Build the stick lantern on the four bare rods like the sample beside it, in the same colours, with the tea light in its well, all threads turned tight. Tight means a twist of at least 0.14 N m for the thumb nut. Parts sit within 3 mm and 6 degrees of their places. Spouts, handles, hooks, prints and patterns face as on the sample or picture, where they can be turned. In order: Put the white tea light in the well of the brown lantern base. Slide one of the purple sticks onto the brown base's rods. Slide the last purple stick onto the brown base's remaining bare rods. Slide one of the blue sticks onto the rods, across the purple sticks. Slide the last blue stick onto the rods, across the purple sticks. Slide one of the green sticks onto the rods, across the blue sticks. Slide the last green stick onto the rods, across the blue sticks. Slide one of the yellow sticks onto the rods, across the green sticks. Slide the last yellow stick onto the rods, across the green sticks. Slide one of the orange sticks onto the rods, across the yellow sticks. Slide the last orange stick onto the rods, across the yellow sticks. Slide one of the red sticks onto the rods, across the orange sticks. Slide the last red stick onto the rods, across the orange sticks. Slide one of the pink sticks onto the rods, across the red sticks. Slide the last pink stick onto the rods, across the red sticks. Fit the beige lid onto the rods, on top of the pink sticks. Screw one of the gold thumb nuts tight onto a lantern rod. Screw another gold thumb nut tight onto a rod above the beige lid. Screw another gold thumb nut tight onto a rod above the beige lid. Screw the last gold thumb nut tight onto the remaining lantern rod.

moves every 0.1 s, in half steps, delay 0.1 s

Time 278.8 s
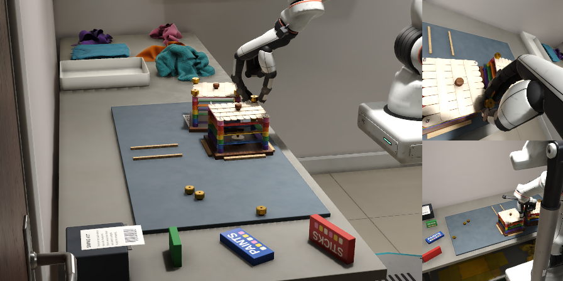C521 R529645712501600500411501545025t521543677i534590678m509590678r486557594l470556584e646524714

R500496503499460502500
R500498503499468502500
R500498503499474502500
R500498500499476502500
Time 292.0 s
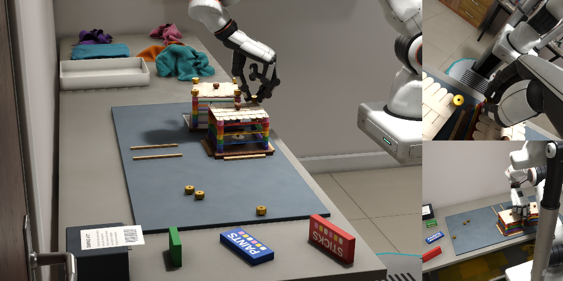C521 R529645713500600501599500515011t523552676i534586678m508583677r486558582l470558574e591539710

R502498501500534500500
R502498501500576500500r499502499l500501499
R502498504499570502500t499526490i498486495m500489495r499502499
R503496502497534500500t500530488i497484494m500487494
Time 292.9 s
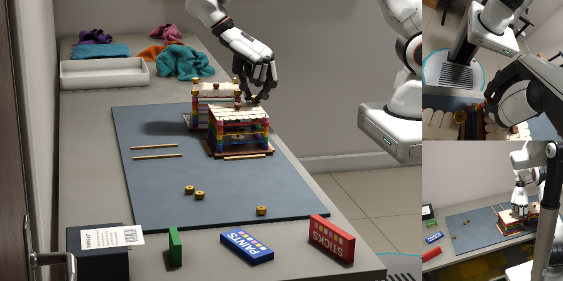C521 R529645713500600501596500473010t522553675i534585677m508583677r485561580l469560572e590540715

R502498501502492501500t500499500i500501500m501501500
R503498500500490500500t500498500i500501500m501501500
R502498501500488500500t499498500i500501500m500502500
R502498501500486500500t500498500i500502500m500502500
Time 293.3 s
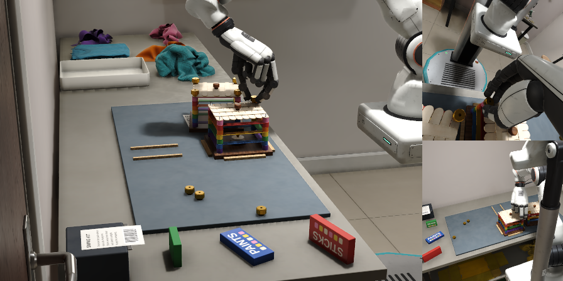C521 R529645713500600501598500478015t522550676i534587678m509585677r485561580l469560572e590540714

R502498501500472500500t500498500i500503500m500503500
R503498500499434502500m500503500
R503498500502400501500i500500499
R504498498502388501500i500498500
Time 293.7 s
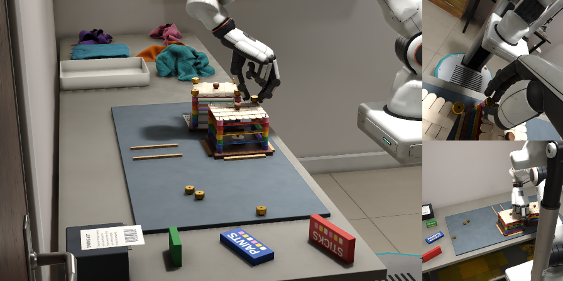C521 R529645713500600500600500505020t522547676i534590678m509588677r485561580l469560572e591539711

R503498500503386500500t500499500r501499502l500499502
R503498500503386500500t500497500i500500501r501496505l499499502
R503498500503386500500r501497509l500497507
R504498501502386501500t499497500r500500506l500499504
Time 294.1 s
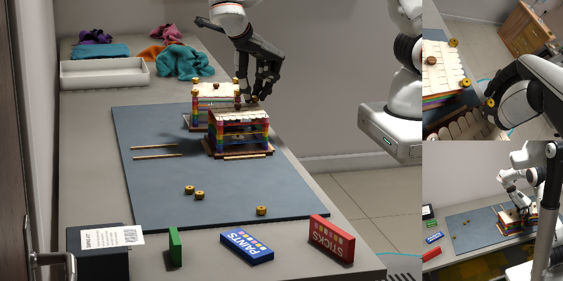C521 R529645713499600499562501578021t522546676i534588678m509589677r486559582l468559574e603533705

R503498502502386501500t499498501r499500504l502498507
R503498502502386501500r499498504l502499505
R503498500500386503500i499501500r500498504l502499505
R504498501499394502500m500501500r500500503
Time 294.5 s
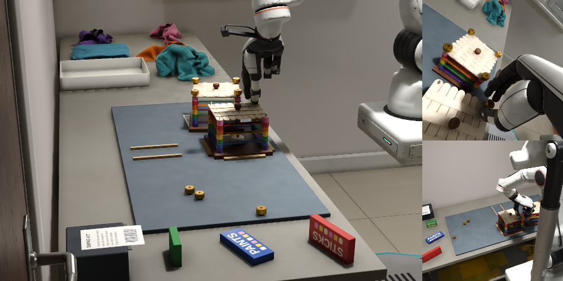C521 R529645713500600500482500598024t521544676i534589678m509589677r486557589l469556581e624525708

R506498502499402502500r500501502l500500502
R503498502500414503500r500501502
R503498502499428504500
R502498501498452503500
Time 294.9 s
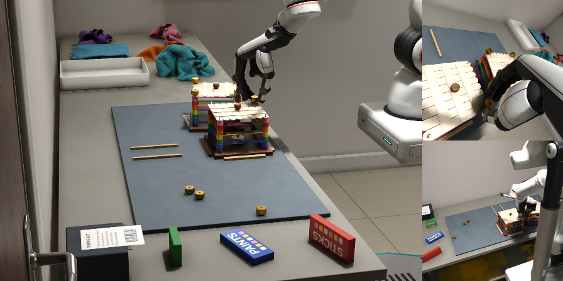C521 R529644713501600500420501560025t521543677i533590678m509590677r486557593l470556584e643524714

R502498501499480502500
hold
hold
hold
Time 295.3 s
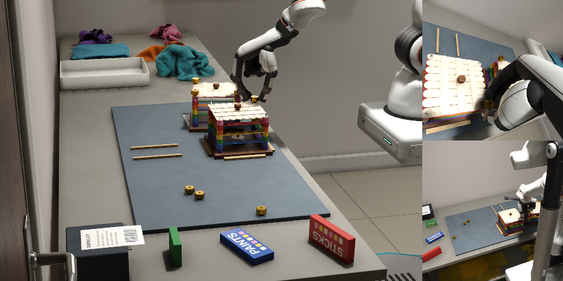C521 R529644712500600500409500541026t521543677i533590678m509590677r486557594l470556585e648524714

hold
hold
R499500502
hold
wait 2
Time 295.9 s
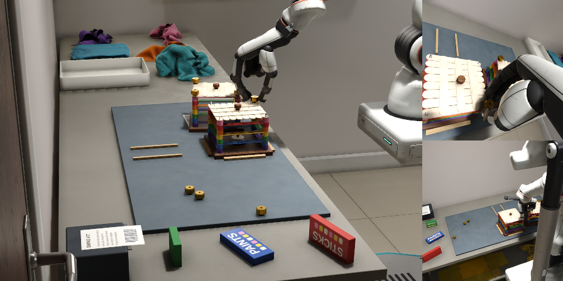C521 R529644713500600500409500542026t521543677i533590678m509590677r486557594l470556585e648524714

R500500500500504500500t500502500i500498500m500499501
R500500500500508500500t500506500i500495500m500496501
R502500501500508500500
R502498501500506500500t501500500i500495500m500494500
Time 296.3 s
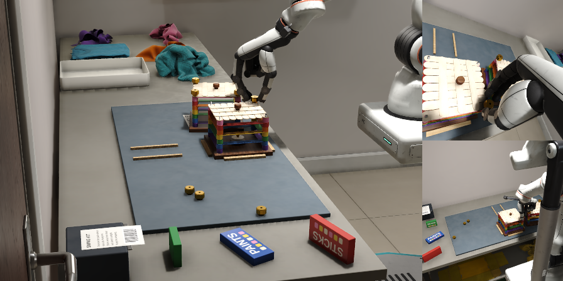C521 R529645713500600500411500545021t521545677i533587678m509588678r486557594l470556585e647524714

R500500500500506500500i500495500m500494500
R500500500500508500500i500494500m500494500
R500500500500512500500t500503499i500499499m500499499
R502500501500520500500t501517495i499494497m499493496r500500498l501500498
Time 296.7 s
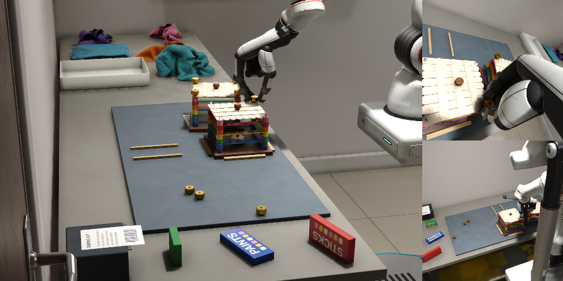C521 R529644713500600500413500550017t522544677i533581679m509582679r486557594l470556585e647524714

R500500500500544500500t503532489i498488495m499487493r500500496l501500496
R498498499500564500500t504540484i497482493m499482491r500500496
R500498497500548500500m499482491r500500496l501501496
Rt507537485i496483493m499481491r500500496l501501496
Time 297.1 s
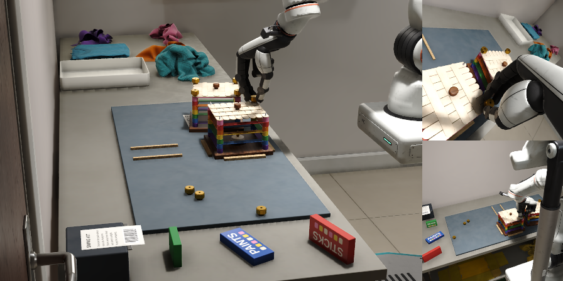C521 R529645712499600499435500576010t519549676i534580677m509582677r486557590l470556581e640524713

Rr500500496
Rt508533487i496485494m499482492r500501496l500501497
R500498503500504500500t507526490i497488495m499486493r500501496l500501497
R499498502500518500500t507525491i497489496m499486494r499501496l500501497
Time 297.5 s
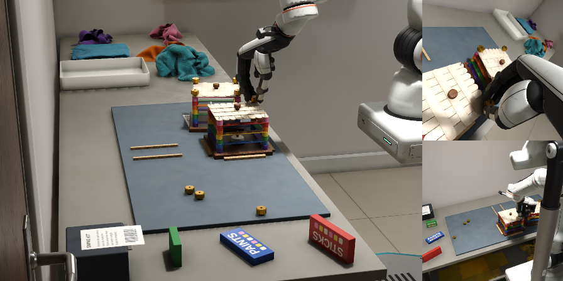C521 R529645712499600500438500578010t519549676i534580677m509582678r486557585l470557577e638524713

R500498500500530500500r499501496l500501497
R500498500500524500500t507528490i497487495m499486493l500501497
Rt508527491i497487495r500502498l500501498
Rt509529489i497486494m499484492l500501499
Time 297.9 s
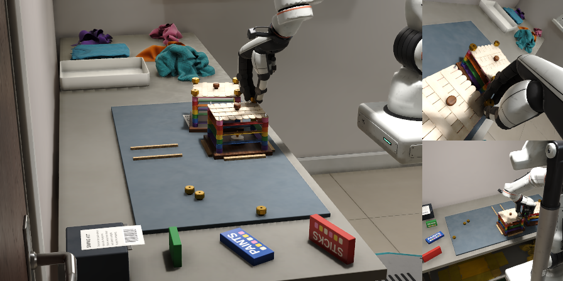C521 R529645712499600500451500587010t518549676i534580677m509582678r486558580l469559573e634524711

Rt510533487i497484494m499483491r500502499
R502498501500508500500t511537485i496483493m499481491r499502499
R499498502500546500500i496483493
R499498502500582500500
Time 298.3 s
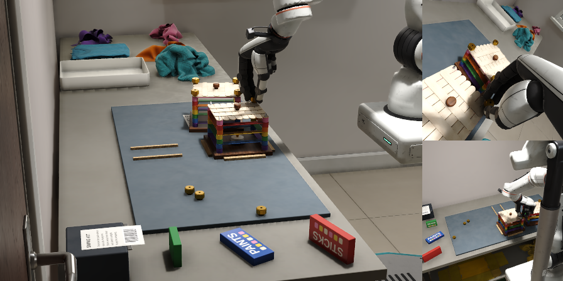C521 R529645712499600500456500590010t517550676i534580677m508581678r486560579l469560572e633524711

R498500499500564500500t514536485m499481490
Rt510535485i497482493m499482491
R502498501498504499500
hold
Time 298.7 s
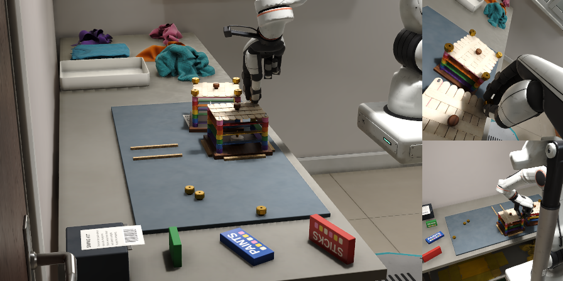C521 R529645712499600500490500600006t521552675i534579677m508579677r485561579l469560572e622526707

hold
R499500502500542500500t508533486i495483493m499484492
R499500502500584500500t507528489i495486494m500487493
R497502500498602499500t507524491i495487495m500489494
